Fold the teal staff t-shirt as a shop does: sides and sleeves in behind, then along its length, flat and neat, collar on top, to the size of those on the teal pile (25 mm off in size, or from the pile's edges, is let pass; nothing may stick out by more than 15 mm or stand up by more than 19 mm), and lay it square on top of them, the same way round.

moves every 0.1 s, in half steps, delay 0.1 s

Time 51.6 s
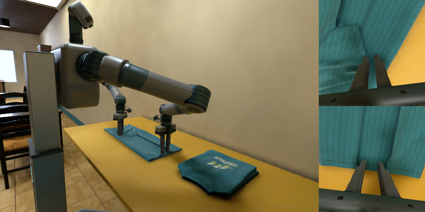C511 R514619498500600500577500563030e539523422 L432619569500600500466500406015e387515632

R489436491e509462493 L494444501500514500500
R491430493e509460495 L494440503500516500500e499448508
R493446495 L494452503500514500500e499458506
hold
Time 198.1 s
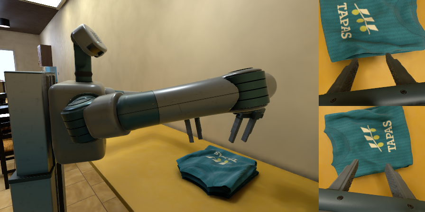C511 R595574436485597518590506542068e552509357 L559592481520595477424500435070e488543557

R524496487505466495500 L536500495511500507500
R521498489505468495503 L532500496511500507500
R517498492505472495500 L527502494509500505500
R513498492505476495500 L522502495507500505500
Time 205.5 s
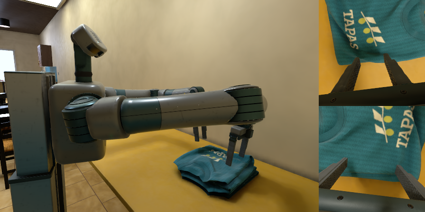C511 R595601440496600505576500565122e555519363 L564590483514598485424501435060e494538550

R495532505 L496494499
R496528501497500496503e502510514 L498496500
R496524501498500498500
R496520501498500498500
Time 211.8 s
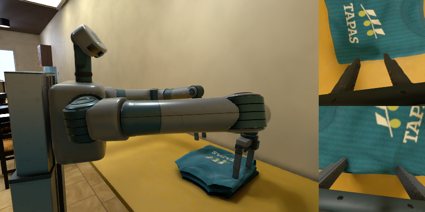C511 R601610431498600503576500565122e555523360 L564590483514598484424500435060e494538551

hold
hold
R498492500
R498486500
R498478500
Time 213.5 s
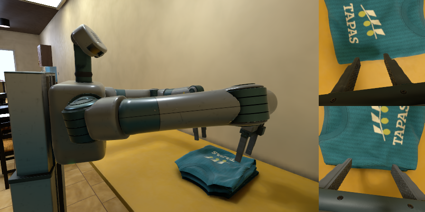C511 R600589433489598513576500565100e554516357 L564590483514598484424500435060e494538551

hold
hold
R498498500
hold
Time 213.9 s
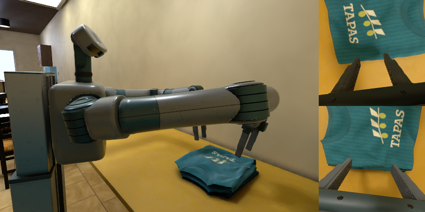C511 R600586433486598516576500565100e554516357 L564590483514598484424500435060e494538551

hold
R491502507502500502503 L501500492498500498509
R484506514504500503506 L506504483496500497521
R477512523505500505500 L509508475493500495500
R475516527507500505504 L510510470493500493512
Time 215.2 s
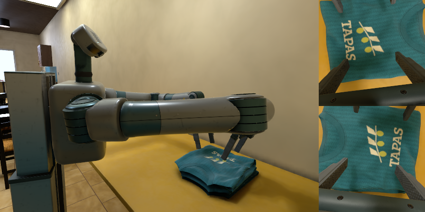C511 R590595445478594526576500565121e555524358 L569596471522594474424500435118e496546548

R479522523507500505500 L504518485
R480520519504500503503 L505516489495500495500
R484518516504500503500 L503514492
R487514512 L501512492496500497500
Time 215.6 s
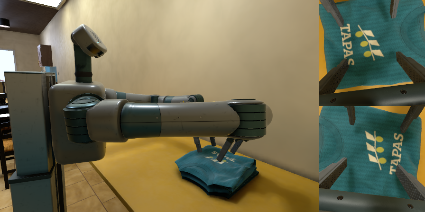C511 R587599449475593529576500565124e555527359 L570599468525593471424500435122e495550548

R491510509 L499506496
L498502498498500498503
L498498500
L498498500
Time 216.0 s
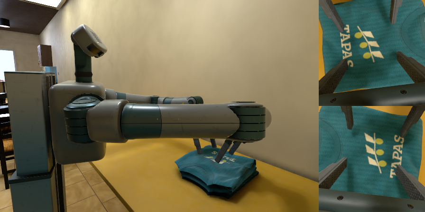C511 R586601450475592529576500565124e555528359 L571600468526592470424500435125e495551548

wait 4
R498506498502500500500 L498508500
R498516498502500498500 L498518500
R498524498504500497500e500508498 L498526500
R498524500e500510502 L498526500
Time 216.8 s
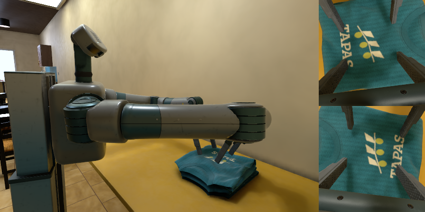C511 R586602450475592530576499565124e555529359 L571602468526592470424500435125e494552548

R498520500502500498500 L498522500
R496516501502500498500 L498520500
R496516501 L498518500
R498514498 L496516501
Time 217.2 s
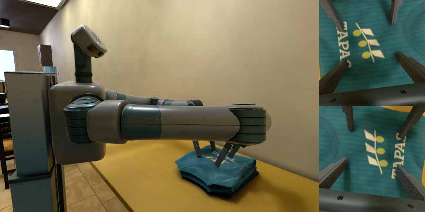C511 R586606450476592531576497565124e555531358 L571607468526592470424500435125e494555548

R498512500 L498514500
R498510500 L498512500500500500497
R498508500 L498510500
R498506500 L498506498
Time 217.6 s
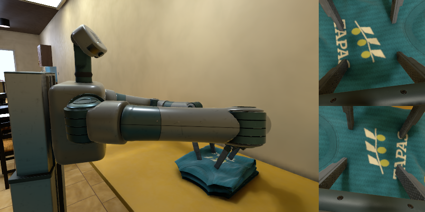C511 R586609450476592531576497565124e555532358 L571609468525592470424500435122e494556548

L498504498
hold
L498500500
L498498500502500500503
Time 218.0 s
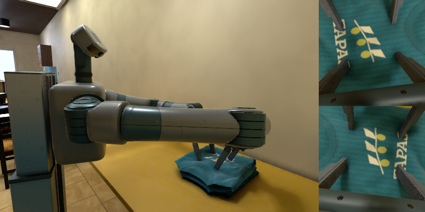C511 R586609450477592531576497565124e555532358 L571610468525592470424500435122e494556548

hold
L498498500500500500497
hold
L498500500
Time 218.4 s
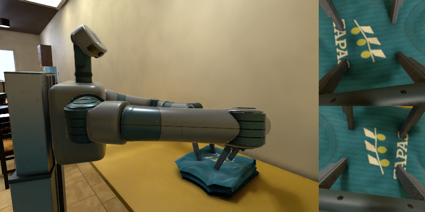C511 R586609450476592531576497565124e555532358 L571610468525592470424500435122e494556548

hold
hold
R500498498 L500498498
R501498496 L501498496
R503498494 L503498494500500500503
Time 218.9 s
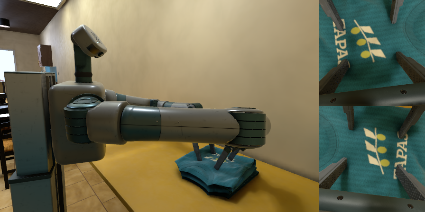C511 R586609450477592531576497565124e555532358 L571610468525592470424500435122e494556547

R505498491 L505500491
R505498491 L505500491
R505498491 L505500491502500498497
R505498491 L505498493
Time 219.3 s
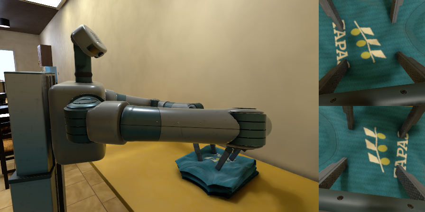C511 R587609448476592531576497565124e555532357 L572610466525592470424500435123e495556546

R505498493 L503498494
R505498493 L503498494
R503498494 L503500494
R503498492 L505500493
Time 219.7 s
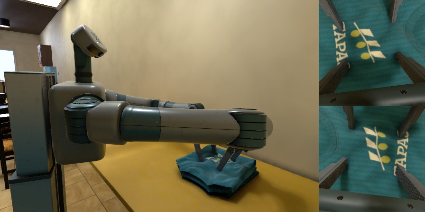C511 R588609447476592532576497565124e555533357 L573610465526592471424500435122e496556545

R503498492 L505498493
R505498491 L505498491500500500503
R503498494 L503498492e507494491
R501498496
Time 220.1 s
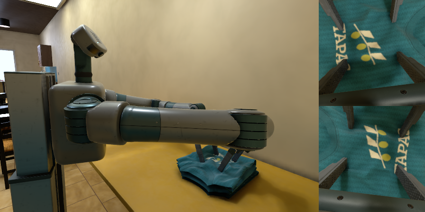C511 R589609446476592532576497565124e555533356 L574610464525592471424500435125e497556544

L500498498500498500497
hold
hold
hold
hold
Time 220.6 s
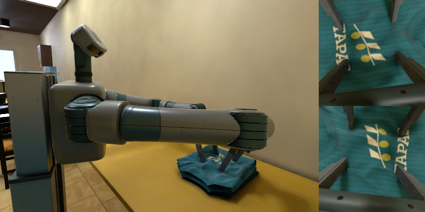C511 R590609445476592531576497565124e555533356 L574610464525592471424500435122e497555543

R498498500
L498498500500500498503
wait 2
L498500500500500500497
L498498500
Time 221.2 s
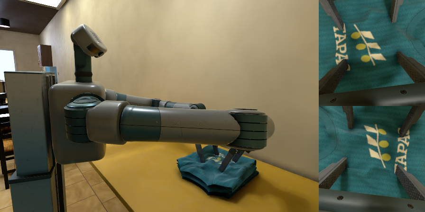C511 R590609446476592531576497565124e555533356 L574610464526592471424501435125e497555544

R498492500 L498492500
R498484500 L498482500
R498476500 L498476500
R496472501498500500500 L498472500
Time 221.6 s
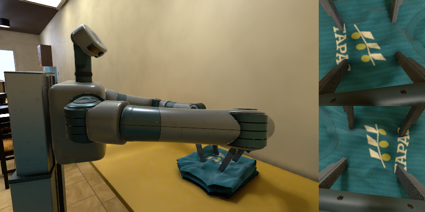C511 R590608446476592531576497565124e555532356 L574609464526592471424500435122e497554544

R496470501 L498470500500500500503
R498470500 L498468500
R499470496498500500500 L494468503
R503468494498500500495 L493466505500500502495
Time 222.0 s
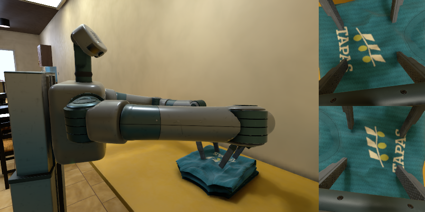C511 R590603446476592531576498565124e555529356 L574604464526592471424500435125e498551544

R507464489496500499500 L487464512502500502500
R512462484496500497492 L482462517504500503495
R517460478493500495500 L477462523507500505500
R522460471491500493494 L472462530509500507493
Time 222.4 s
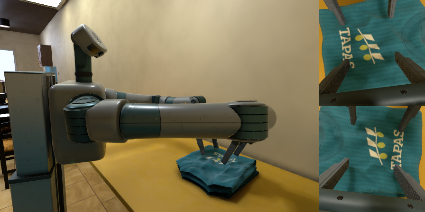C511 R591598444477593529576499565114e555526356 L572598466524593472424500435114e497547545

R526458466489500493500 L467460537509500509500
R529456464489500491492 L463458541511500509492
R531454462487500492500 L459458544512500511500
R533452461487500492500 L461458542512500511500
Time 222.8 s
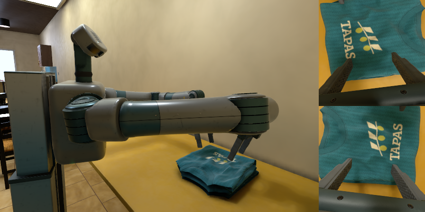C511 R596591438481595523576499565100e554520356 L567592472520595477424501435099e496541548

R522466471491500493500 L470470530
L484482516
hold
hold
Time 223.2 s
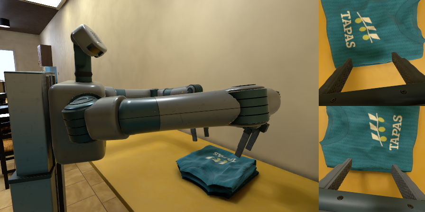C511 R600586433484597519576500565100e554518356 L563587477516597481424500435099e495538550

hold
hold
R510506485502500502494 L497496496502506500500
R522514469504500503488 L499494490504514499496
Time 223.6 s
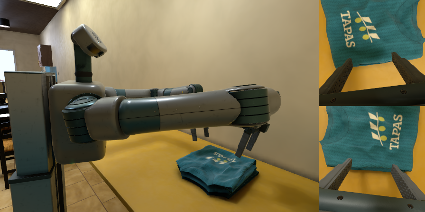C511 R600586433484597519576500565100e554518356 L563587477516597481424500435099e495538550

R533522457507500507500 L500492484506520497500
R534524455507500507495 L501492480506522497492
R535522457507500505500 L503490477506524497500
R533522457507500505495 L503490473506528497497
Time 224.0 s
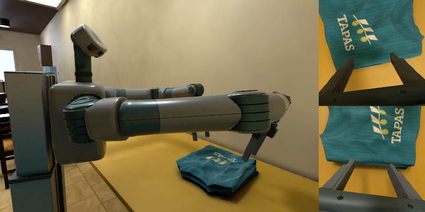C511 R606590426481596522576500565083e554523355 L563586474515597483417503444091e497536547

R531520460507500505500 L504492469506530497500
R529520462507500505497 L505494465507532495495
R526518466506500503500 L507494461507532495500
R522516469504500503497 L508494457508534497496
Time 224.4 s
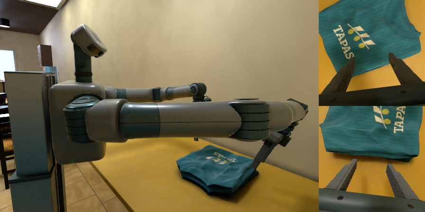C511 R612594420477594526576500565075e555527355 L565585469514598484409506459083e500535542

R519514473504500503500 L510494452508536497500
R517510478 L511496448508538497494
R512508482502500502500 L514498442508538497500
R508506487502500502500 L516502435510538497495
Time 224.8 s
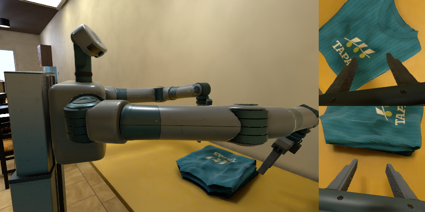C511 R616596415475593529576500565072e555530357 L567585460512598485402509480073e505533533

R503502492 L518504425510540497500
R501500496 L521508416510540499494
L525510412508540499500
L526510410508540499495
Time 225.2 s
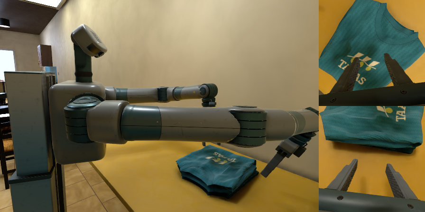C511 R617597413475592530576500565072e555531358 L570586447510599488401510504062e512532518

L525512414508540499500
L523514418508540499496
L521516429508540499500
L518516435506538497497
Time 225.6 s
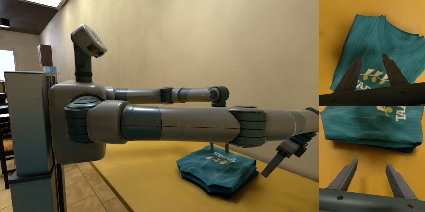C511 R617597413475592530576500565072e555531358 L575589432507599491404509528053e516531501

L515516446506538497500
L514520452506536497497
L512522456506536499500
L511524458504534499500
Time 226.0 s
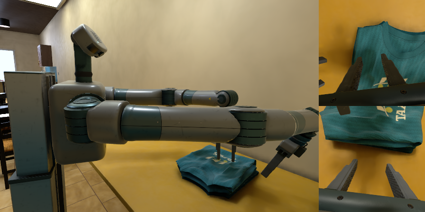C511 R617597413475592530576500565072e555531358 L578592423506600493413508549047e517532489

L509526462504532499500
L506526469504530499496
L504526473504528499500
L503524477502526500500
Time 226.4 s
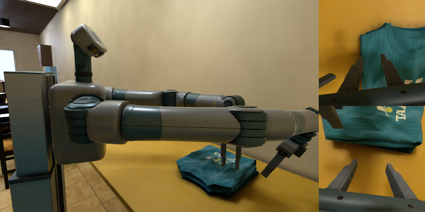C511 R617597413475592530576500565072e555531358 L580597416504600495424506565043e518534480

L504522481502522500500
L502520486502520500500
L501512490
hold
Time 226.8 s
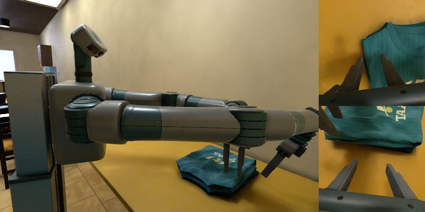C511 R617597413475592530576500565072e555531359 L581601413503600496434505575043e517536475

L498500500500502498500
hold
hold
hold
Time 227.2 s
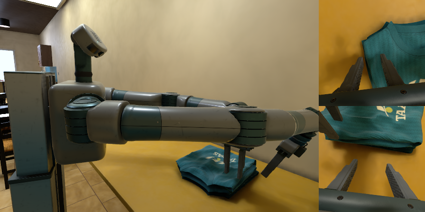C511 R617597413475592530576500565072e555531359 L581602412504600496435505576043e517536475

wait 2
R494496501 L496496503
hold
R494496501
L496498503
hold
L496498503
hold
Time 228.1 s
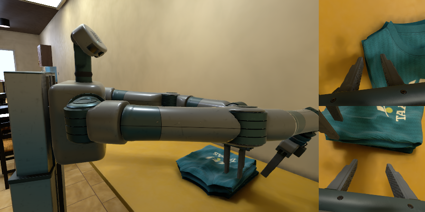C511 R617597413475592530576500565072e555531358 L581601413504600496435505576043e517536475

L496502501
L498512500
L498522498
L498526498
L498524500
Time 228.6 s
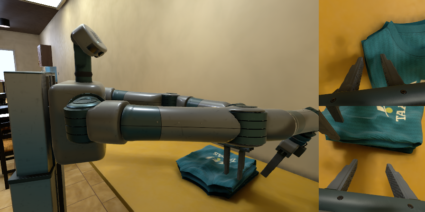C511 R617597413475592530576500565072e555531358 L581604412504600496435505576043e517538474

L498520500
L498516500
L498514500
L498512500
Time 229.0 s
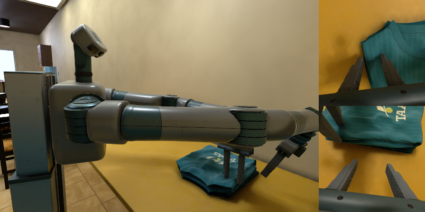C511 R617597413475592530576500565072e555531358 L582608412504600496435505576043e517540474

L496510501
L496508501
hold
L496502503
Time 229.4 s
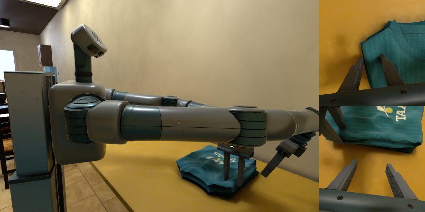C511 R617597413475592530576500565072e555531358 L582610412504600496435505576043e517541474

hold
hold
hold
L496498501500500500492
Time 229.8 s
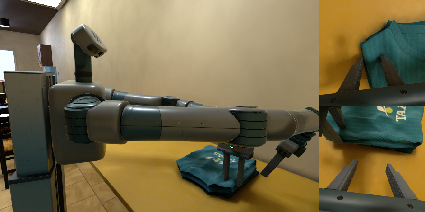C511 R617597413475592530576500565072e555531358 L582610412504600496435505576043e517541474

hold
hold
hold
L498498502500500500493
hold
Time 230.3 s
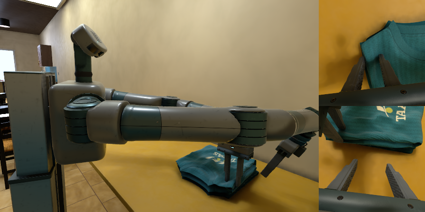C511 R617597413475592530576500565072e555531358 L581610412503600496435505576028e517541474

hold
hold
L496498501500500500494
hold
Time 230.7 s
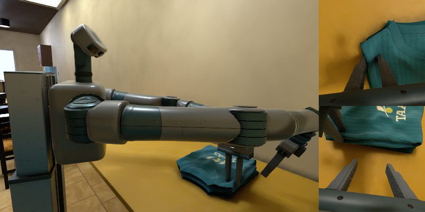C511 R617597413475592530576500565072e555531358 L582610412503600496435505576023e517541473

L496498501500500498494
hold
L496496503
L496496503500500500500
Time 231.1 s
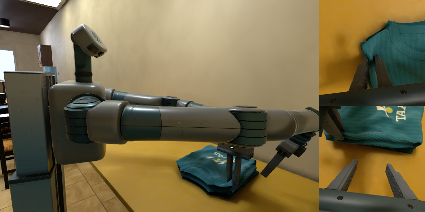C511 R617597413475592530576500565072e555531358 L582610412504600496435505576017e517541474

hold
L496498501500500500495
hold
L496496501500500500494
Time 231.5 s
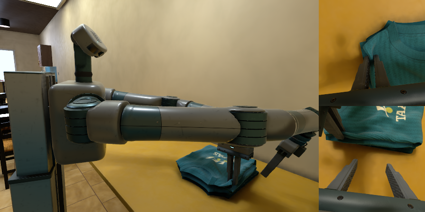C511 R617597413475592530576500565072e555531358 L582610412504600496435505576012e517541474

L498496502500500500494
hold
hold
L496498501
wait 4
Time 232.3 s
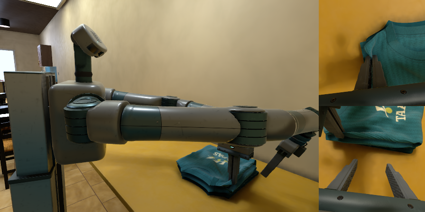C511 R617597413475592530576500565072e555531358 L582610412504600496435505576004e517541473

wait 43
L496494503498500498500
L495488505494500499500
L495482507492502497500
L495480509490502497500
L495478507489502495500
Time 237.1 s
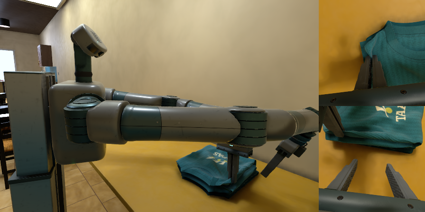C511 R617597413475592530576500565072e555531358 L581608413505600493436509576004e517540478

L493478507489502495500
L495480507491502495500
L495482507494502497500
hold
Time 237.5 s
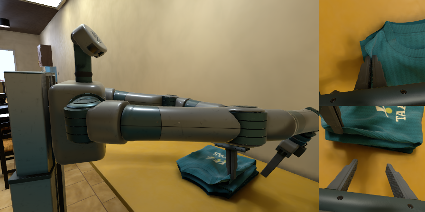C511 R617597413475592530576500565072e555531358 L581605414507599487437515576004e517540485

hold
L496496501498500500500
hold
hold
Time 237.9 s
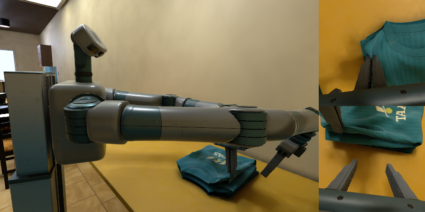C511 R617597413475592530576500565072e555531358 L581604414507599486437515576004e517540486

R490498501502500502500 L497492504491500495500
R484500500504500503500 L493486509485502490500
R478502499505500505500 L492480513480502487500
R474502501505500505500 L490478513478504487500
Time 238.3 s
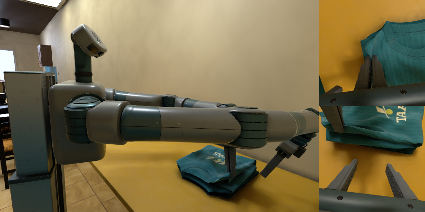C511 R615598413473591531576500565072e555531356 L580603415512597480438523575004e517541494

R472504502507500505500 L492478513478504487500
R470504500507500505500 L492480513478504487500
R469506498507500507500 L492482513478504487500
R467506498507500507500 L490484513476504485500
